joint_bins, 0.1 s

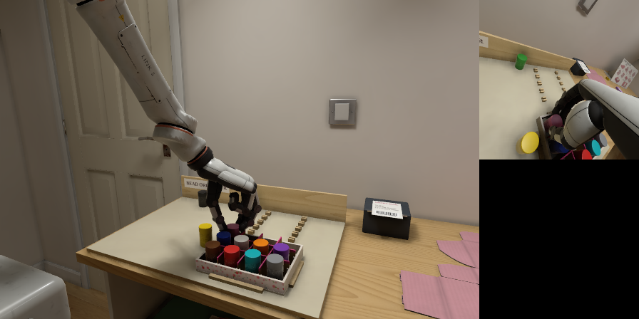R joints 9 24 123 -92 24 110, 597 -147 79, -1 0 -100, 71 -71 -1, 26, tips 21 42 176, 34 89 178, 9 89 178, -14 60 79, -31 60 72. Torso joints 569. Base. Camera -26 -471 410, 88 42 -22, 43 -90 -2

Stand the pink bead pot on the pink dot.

128 128 128 128 128 128 50 128 128 128 128 128 128 128 128 128 128 128 128 128 128 128 128 128 128 128
